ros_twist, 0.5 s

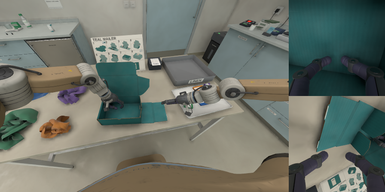R 413 -204 76, 40 59 -70, -23 81 55, 33, tips 0 -25 146, 0 24 147. L 469 97 21, 4 -23 -97, 7 97 -22, 17, tips 0 16 144, 0 -18 146. Base. Head -10 50. Camera 97 -14 560, 63 -11 -77, -17 -99 0

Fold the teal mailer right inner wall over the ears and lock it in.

right_twist: {linear: {x: -0.001, y: -0.007, z: -0.044}, angular: {x: 0.00, y: 0.00, z: 0.00}}
right_gripper: {position: 0.034}
right_thumb: {thumb_x: 0.000, thumb_y: 0.000, thumb_z: 0.000}
right_index: {index_x: 0.000, index_y: 0.000, index_z: 0.000}
left_twist: {linear: {x: 0.000, y: 0.000, z: -0.004}, angular: {x: 0.00, y: 0.00, z: 0.00}}
left_gripper: {position: 0.025}
left_thumb: {thumb_x: 0.000, thumb_y: 0.008, thumb_z: 0.004}
left_index: {index_x: 0.000, index_y: 0.000, index_z: 0.000}
cmd_vel: {linear: {x: 0.000, y: 0.000}, angular: {z: 0.000}}
head: {pan: 0.00, tilt: 0.00}
